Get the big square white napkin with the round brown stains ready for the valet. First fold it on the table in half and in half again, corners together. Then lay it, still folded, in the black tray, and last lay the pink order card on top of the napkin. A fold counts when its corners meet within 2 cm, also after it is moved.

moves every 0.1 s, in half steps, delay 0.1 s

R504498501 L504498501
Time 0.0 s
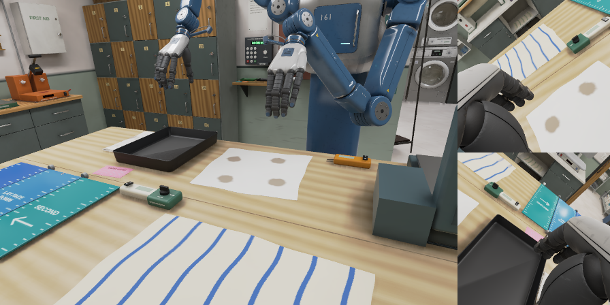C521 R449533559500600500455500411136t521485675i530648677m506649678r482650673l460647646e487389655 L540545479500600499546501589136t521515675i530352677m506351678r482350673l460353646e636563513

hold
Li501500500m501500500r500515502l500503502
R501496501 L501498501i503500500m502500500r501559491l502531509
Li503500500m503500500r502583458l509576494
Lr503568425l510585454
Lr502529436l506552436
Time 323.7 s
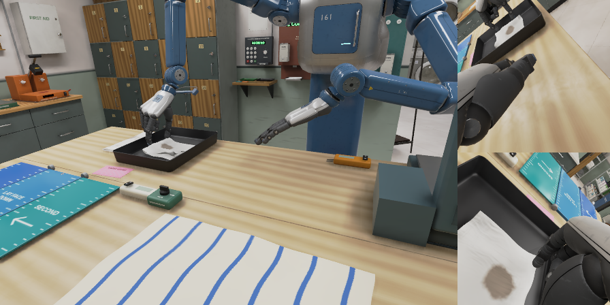C521 R422588537484598508446498416052t522516677i521617678m509562605r486557594l470555585e460422587 L560586480500600500593500463042t579353605i538296637m507282645r475294638l444326620e695544471

R499506504
R497504506e492516509
R496502504e492514512
R496504504e493516505
R496504504e496514499
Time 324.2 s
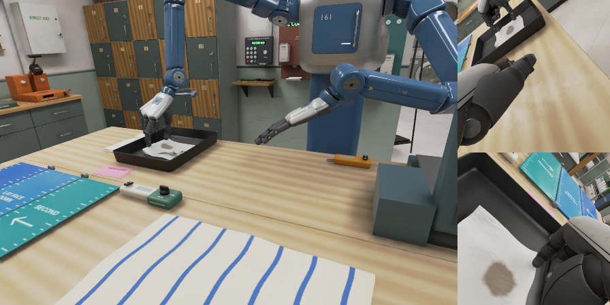C521 R421590538484598508446498416052t522516677i521617678m509562605r486557594l470555585e459425590 L560586480500600500593500463042t579353605i538296637m507282645r475294638l444326620e695544471

R499504504e496512499
R500500503e497510497
Re498506496
hold
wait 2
R500500503500502500500
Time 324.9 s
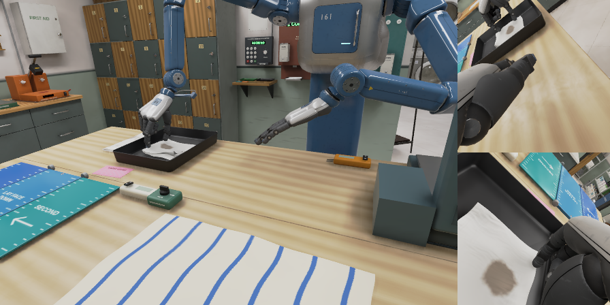C521 R420591538484598508446498416052t522516677i521617678m509562605r486557594l470555585e458426590 L560586480500600500593500463042t579353605i538296637m507282645r475294638l444326620e695544471

R497502503500504500500
R497504503500504500500
R497502503500504500500
R497502506500504500500
R499502504500504500500
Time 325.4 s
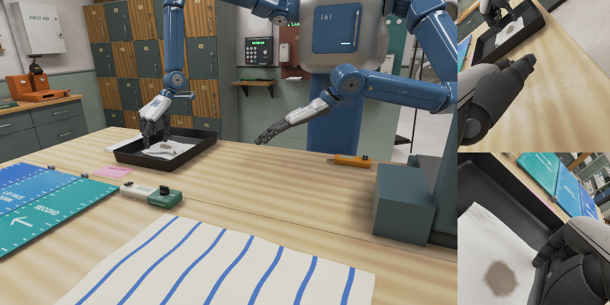C521 R419593539485599508443498418052t522516677i521617678m509562605r486557594l470555585e458427590 L560586480500600500593500463042t579353605i538296637m507282645r475294638l444326620e695544471

R500502503
hold
hold
hold
hold
R500490503
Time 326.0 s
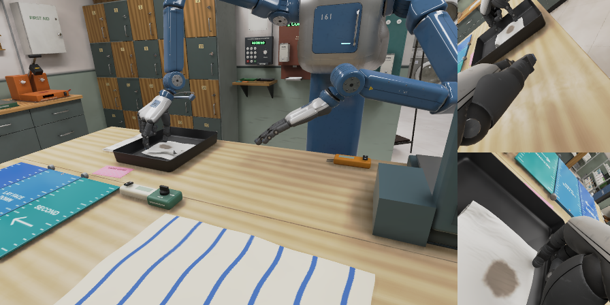C521 R418593539485599509442499419052t522516677i521617678m509562605r486557594l470555585e458428589 L560586480500600500593500463042t579353605i538296637m507282645r475294638l444326620e695544471

R500484503t500500499
R501480501
R503480503
R501478501t500500501
R501478501t500500501
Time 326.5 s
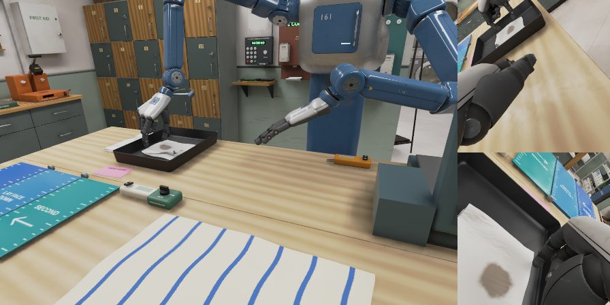C521 R418590540485599508442498418052t522516676i521617678m509562605r486557594l470555585e458425590 L560586480500600500593500463042t579353605i538296637m507282645r475294638l444326620e695544471

R503466500
R504452498e517462491
R506434500e524448492
R503422500
R503412500
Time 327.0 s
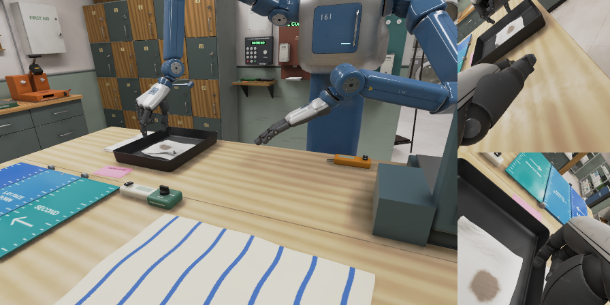C521 R418578539485599508442498418052t522516677i521617678m509562605r486557594l470555585e462416591 L560586480500600500593500463042t579353605i538296637m507282645r475294638l444326620e695544471

R501410501
R501424501
R503446500
R501472501
hold
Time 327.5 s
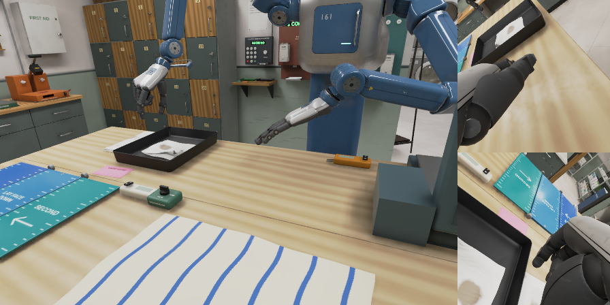C521 R418560539485599508442498418052t522516677i521617678m509562605r486557594l470555585e470400594 L560586480500600500593500463042t579353605i538296637m507282645r475294638l444326620e695544471

R501496501
hold
hold
hold
R504496501499500499500
R504496504
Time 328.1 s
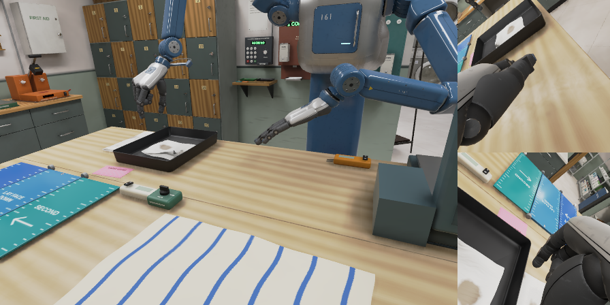C521 R418560539485599509442498418052t522516677i521617678m509562605r486557594l470555585e471398594 L560586480500600500593500463042t579353605i538296637m507282645r475294638l444326620e695544471

R506494505498500496500
R507492507497500494500
R510490507497500494500e494504524
R513492509497498492500e494506524
R515492511497498489500
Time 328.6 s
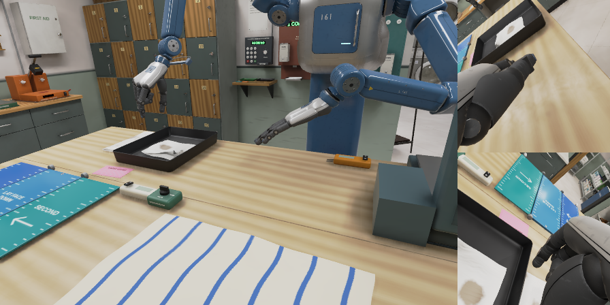C521 R420559540489599506442499418052t522516677i521617678m509562605r486557594l470555585e470398600 L560586480500600500593500463042t579353605i538296637m507282645r475294638l444326620e695544471

R515490511497498489500
R518490513497498489500e490510547
R519490515495498487500e490512547
R522492515496498486500
R525494514496496486500
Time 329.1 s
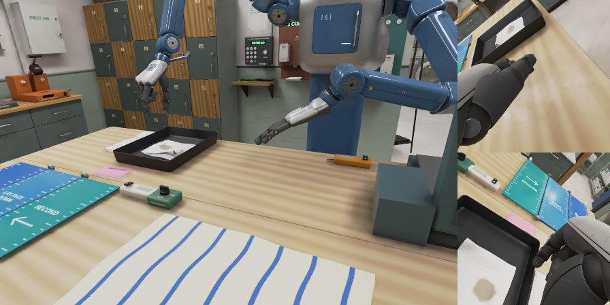C521 R424557543499600503444502417052t522516677i521617678m509562605r486557594l470555585e469399612 L560586480500600500593500463042t579353605i538296637m507282645r475294638l444326620e695544471

R526496516496496486500
R528496517498496485500
R529498516498496485500
R530500514499494486500
R532504515499494486500e489544563
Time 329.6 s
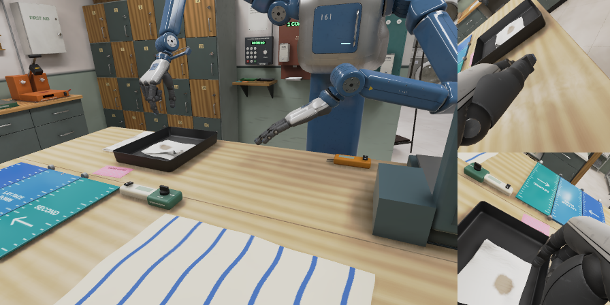C521 R431557547512599500447506415052t522516677i521617678m509562605r486557594l470555585e467405630 L560586480500600500593500463042t579353605i538296637m507282645r475294638l444326620e695544471

R532504515499494486500e489550566
R533506514501494487500e489558566
R533508511502494489500e489562560
R531512507504494490500e487568553
R530512503504494490500e488570549
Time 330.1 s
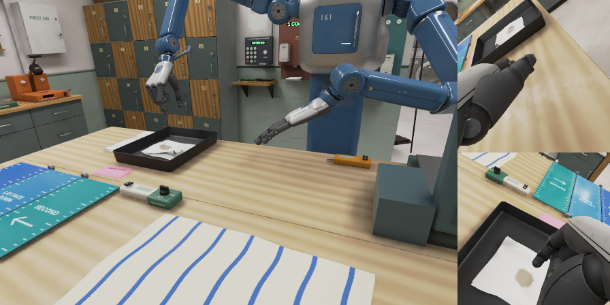C521 R440559550523597501453512412052t522516677i521617678m509562605r486557594l470555585e466416646 L560586480500600500593500463042t579353605i538296637m507282645r475294638l444326620e695544471

R528514501505494491500e488574543
R528516499505494494500e489578539
R524514495506494497500e489578530
R522514490506494500500e490580526
R519514485506494500500e488582516
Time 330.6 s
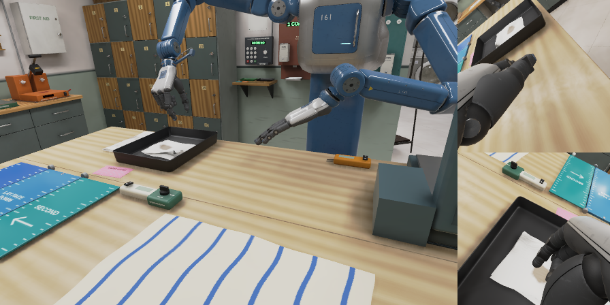C521 R447564550529595507459519411052t522516677i521617678m509562605r486557594l470555585e464433658 L560586480500600500593500463042t579353605i538296637m507282645r475294638l444326620e695544471

R517514481504494501500e489582512
R515512478506496503500e489580503
R512510475506498505500e490580502
R510506471505498507500e490574493
R507504469503498508500e490572488
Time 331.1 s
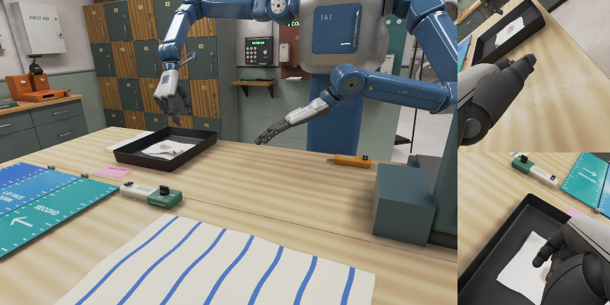C521 R450568545528595513462524410052t522516677i521617678m509562605r486557594l470555585e462451661 L560586480500600500593500463042t579353605i538296637m507282645r475294638l444326620e695544471

R506502467503498508500
R503500464502500510500
R503496464503500511500
R503494464502500510500
R500492465502502510500
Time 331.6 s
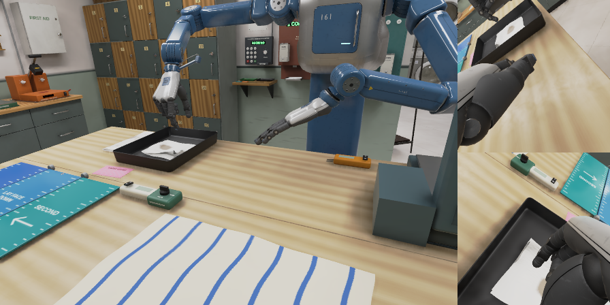C521 R450569536521596517461524411052t522516677i521617678m509562605r486557594l470555585e460466658 L560586480500600500593500463042t579353605i538296637m507282645r475294638l444326620e695544471

R499492469502502510500
R500492470499502510500e495536476
R500490470499502510500e495530476
R500488473500502508500e495528476
R502490477500502506500
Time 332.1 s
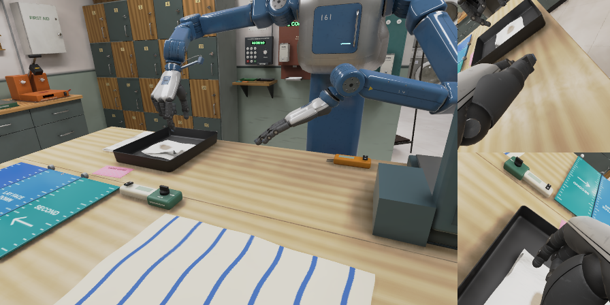C521 R448567527513598517458521412052t522516677i521617678m509562605r486557594l470555585e458475652 L560586480500600500593500463042t579353605i538296637m507282645r475294638l444326620e695544471

R499490483500502506500
R501492487499500504500
R502492491499500504500
hold
R501496499
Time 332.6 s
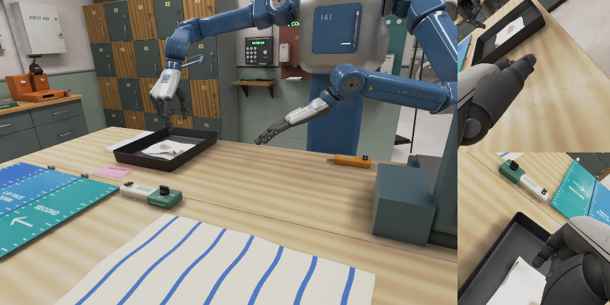C521 R447566522509598517456520413052t522516677i521617678m509562605r486557594l470555585e458479649 L560586480500600500593500463042t579353605i538296637m507282645r475294638l444326620e695544471

hold
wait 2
R504496501
R504500501
R503516503
R503536503
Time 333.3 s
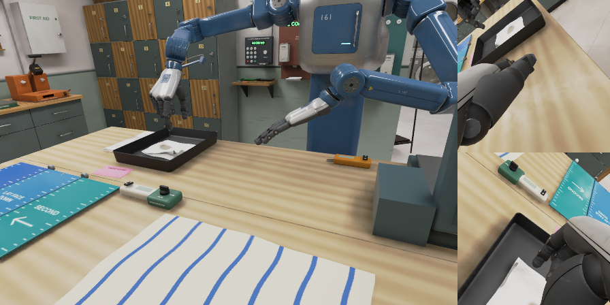C521 R447566522509598517456519413052t522516677i521617678m509562605r486557594l470555585e458480649 L560586480500600500593500463042t579353605i538296637m507282645r475294638l444326620e695544471

R504550501
R504554501
R503550503
R503540503
R503520503
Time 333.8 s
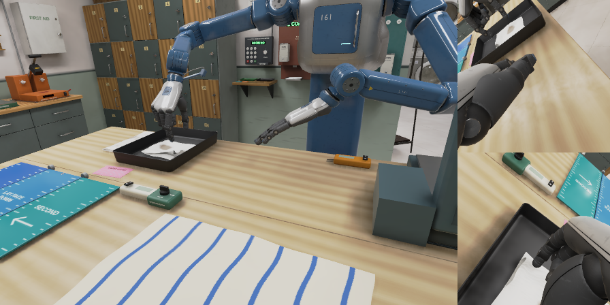C521 R447579522509598518456520413052t522516677i521617678m509562605r486557594l470555585e458485647 L560586480500600500593500463042t579353605i538296637m507282645r475294638l444326620e695544471

hold
R501496501
R503496500499500501500
hold
R501498501
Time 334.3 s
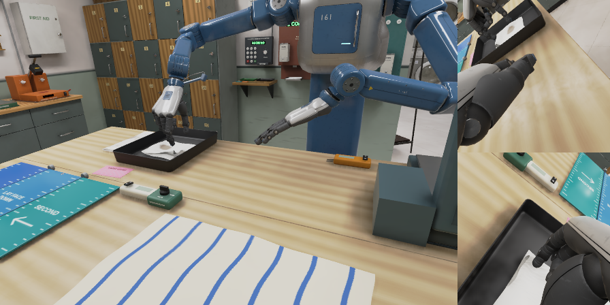C521 R447582522509598517456519412052t522516677i521617678m509562605r486557594l470555585e458486647 L560586480500600500593500463042t579353605i538296637m507282645r475294638l444326620e695544471

R500500506497494497500
R499502513495484493500
R497502519494476489500
R495504520492472488500
R495504517492474490500
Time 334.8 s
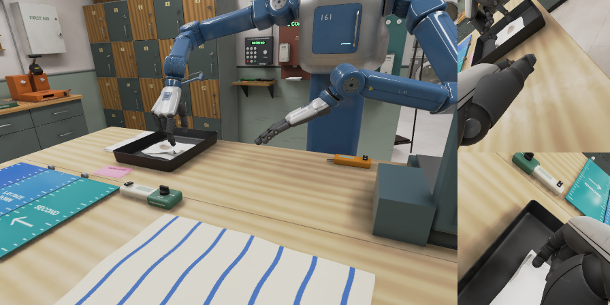C521 R447583524511598515466518408052t522516677i521617678m509562605r486557594l470555585e458483649 L560586480500600500593500463042t579353605i538296637m507282645r475294638l444326620e695544471

R498506514494480492500
R499510510497490494500
R500514506
R501518501499500499500
R501516499
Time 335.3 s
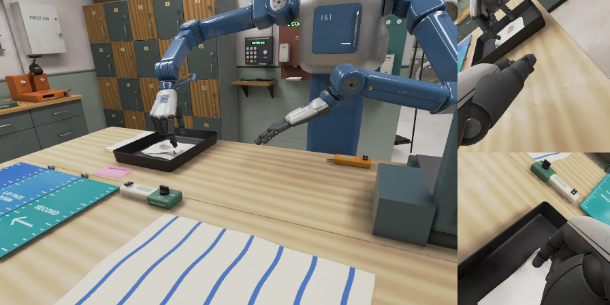C521 R446586527515598513481516403052t522516677i521617678m509562605r486557594l470555585e459482650 L560586480500600500593500463042t579353605i538296637m507282645r475294638l444326620e695544471

R500510494
R500504492
R498500490
R497500489
R497500489
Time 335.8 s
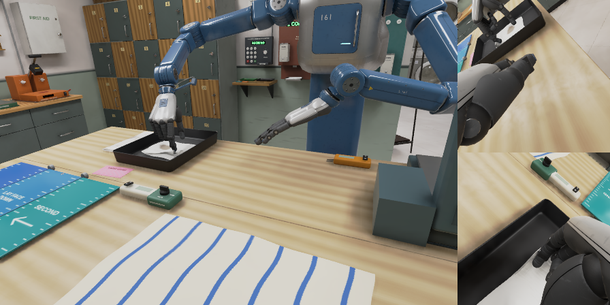C521 R445589525515598513481516403052t522516677i521617678m509562605r486557594l470555585e459485649 L560586480500600500593500463042t579353605i538296637m507282645r475294638l444326620e695544471

R497500489
R497500489
R498498490
R500498494
hold
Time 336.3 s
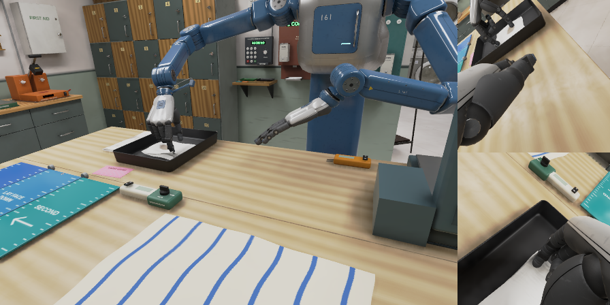C521 R443590522515598513481516403052t522516677i521617678m509562605r486557594l470555585e459489646 L560586480500600500593500463042t579353605i538296637m507282645r475294638l444326620e695544471

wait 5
R501498501
hold
hold
hold
R501498499
R500500494
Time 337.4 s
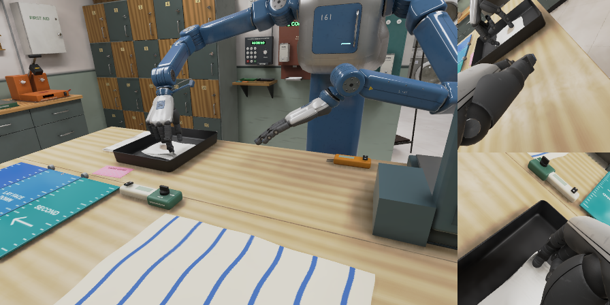C521 R443590522515598513481515403052t522516677i521617678m509562605r486557594l470555585e459489646 L560586480500600500593500463042t579353605i538296637m507282645r475294638l444326620e695544471

R498500493
R498500493501500501500
R498498493
R501500493
R501498496499498501500
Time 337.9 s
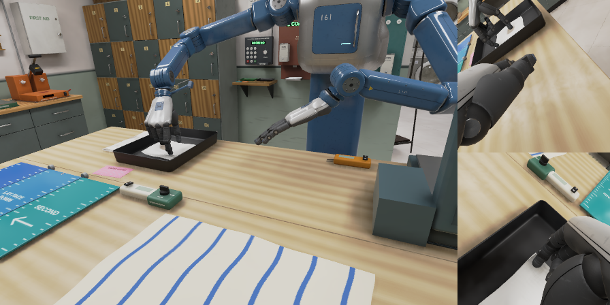C521 R442591520515598513481516403052t522516677i521617678m509562605r486557594l470555585e459491644 L560586480500600500593500463042t579353605i538296637m507282645r475294638l444326620e695544471

hold
R501496501
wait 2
R501500501
R500502500
R500502500
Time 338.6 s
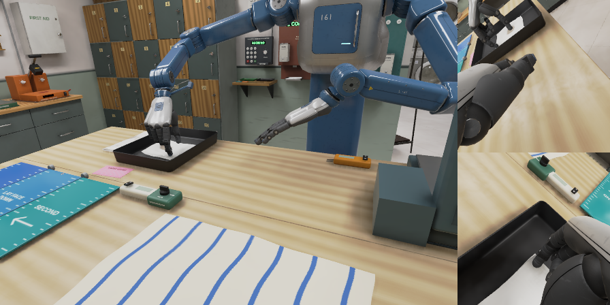C521 R441591519514598513482516403052t522516677i521617678m509562605r486557594l470555585e459492644 L560586480500600500593500463042t579353605i538296637m507282645r475294638l444326620e695544471

R500500500500502500500
R500500500
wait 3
Ri500501500
hold
hold
R503488500
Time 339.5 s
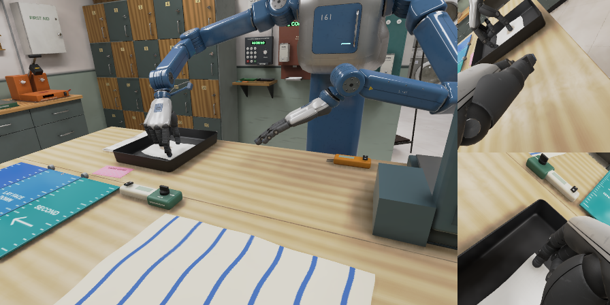C521 R441592519515598513481516403052t522516677i521617678m509562605r486557594l470555585e459493643 L560586480500600500593500463042t579353605i538296637m507282645r475294638l444326620e695544471

R503480500
R501476499
R501478499
R501474499
R501468499
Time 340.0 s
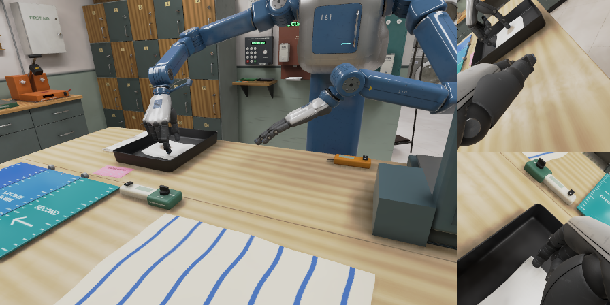C521 R441588519515598513481516403052t522516677i521617678m509562605r486557594l470555585e458491644 L560586480500600500593500463042t579353605i538296637m507282645r475294638l444326620e695544471

R499448499
R493434496500502500500
R478436491500512503500
R467452486497522506500
R454464482498532509500e497496489
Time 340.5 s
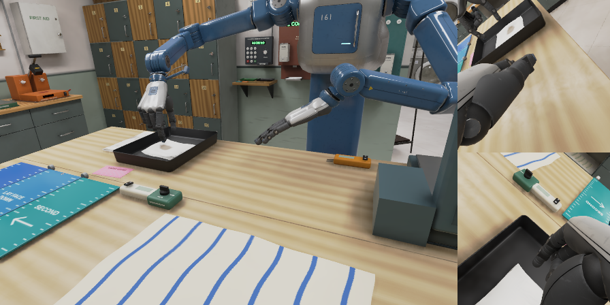C521 R437575517514598512475515404052t522516677i521617678m509562605r486557594l470555585e458486645 L560586480500600500593500463042t579353605i538296637m507282645r475294638l444326620e695544471

R444472481496536510500
R440474480495536512500
R441478479495538512500
R441476479496538513500
R441476479496536513500
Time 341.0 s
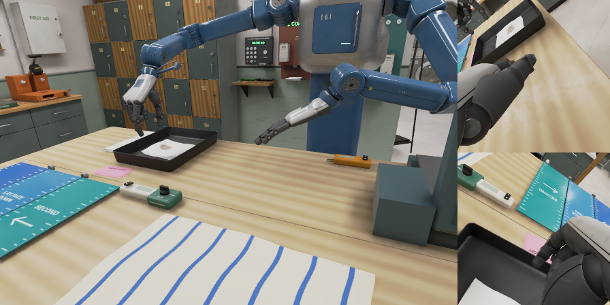C521 R421568511509600504444509418052t522516677i521617678m509562605r486557594l470555585e457486642 L560586480500600500593500463042t579353605i538296637m507282645r475294638l444326620e695544471

R444476479496536513500
R450480481498534511500
R461484486498526509500
R474488490499516507500
R487492496500508506500
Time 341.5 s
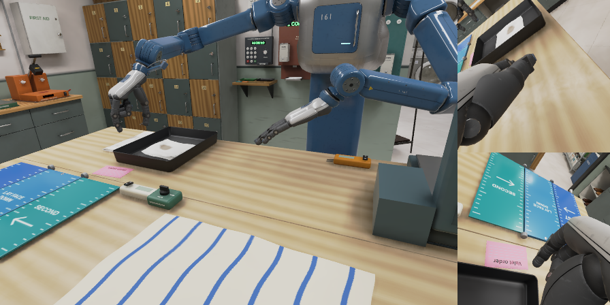C521 R407563506502600500423502437052t522516677i521617678m509562605r486557594l470555585e457491636 L560586480500600500593500463042t579353605i538296637m507282645r475294638l444326620e695544471

hold
hold
R504498501499500501500
hold
hold
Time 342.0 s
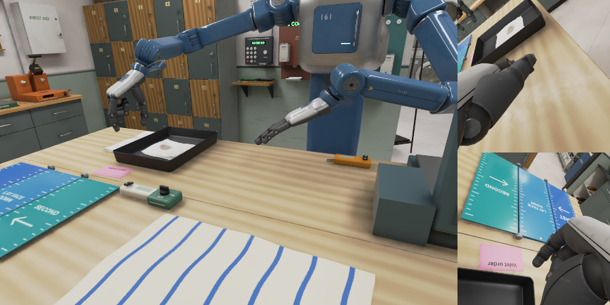C521 R406563506500600500421500438052t522516677i521617678m509562605r486557594l470555585e457492635 L560586480500600500593500463042t579353605i538296637m507282645r475294638l444326620e695544471

hold
Rt500496500i501505501m500500506
Rt500487501i504512502m499506530
Rt500479500i507524500m498537560
Rt500477499i508523498m499572561
Ri508515498m500575536
Rt500490498i505507498m503541509
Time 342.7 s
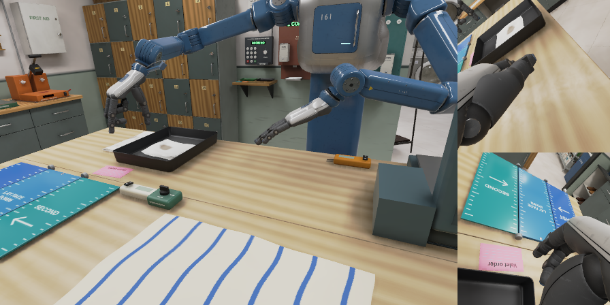C521 R406563506500600500421500438105t521494677i528642679m506599669r486557594l470555585e457492635 L560586480500600500593500463042t579353605i538296637m507282645r475294638l444326620e695544471

Rm502520500
hold
Rm500507500
hold
R500498494500506500500
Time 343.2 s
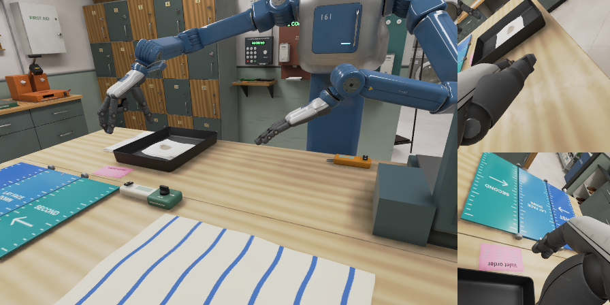C521 R406563506500600500421500438136t521484675i533645678m509648678r486557594l470555585e457492635 L560586480500600500593500463042t579353605i538296637m507282645r475294638l444326620e695544471

R497500489500516500500
R493504480500524500500
R490506475501530501500
R489508471501534501500
R489508471501536501500
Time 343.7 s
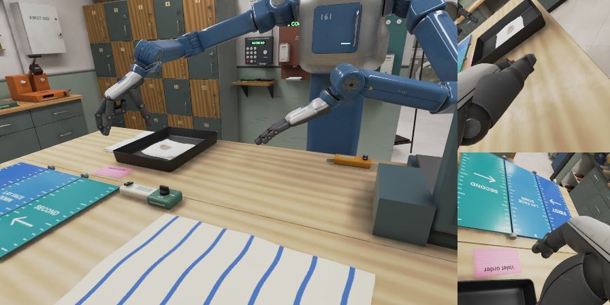C521 R404564502501600500412501452136t521484675i533645678m509649678r486557594l470555585e457498628 L560586480500600500593500463042t579353605i538296637m507282645r475294638l444326620e695544471

R487506472500536503500e506532427
R487506472500536503500
R487506472500536503500
R490510472501534501500
R490512475503536503500
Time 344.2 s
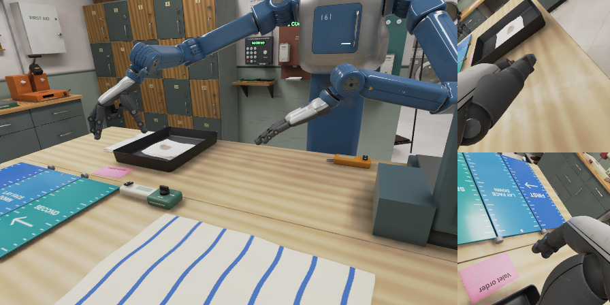C521 R399567495501600499401501483136t521484675i533645678m509649678r486557594l470555585e459506611 L560586480500600500593500463042t579353605i538296637m507282645r475294638l444326620e695544471

R490512475503536503500
R487520469500536503500
R484526464500536503500
R486532465501534501500
R489530471503532503500
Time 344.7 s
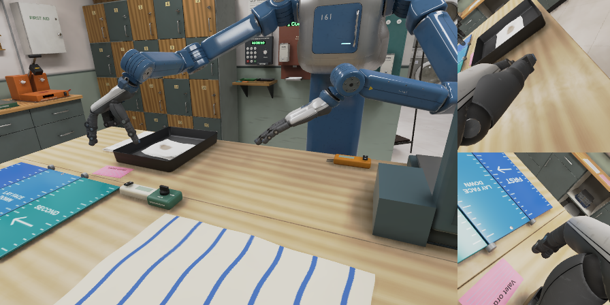C521 R395573487501600499401501516136t521484675i533645678m509649678r486557594l470555585e463512591 L560586480500600500593500463042t579353605i538296637m507282645r475294638l444326620e695544471

R492526479502526504500
R496518486500518503500
R498506496500510503500
hold
hold
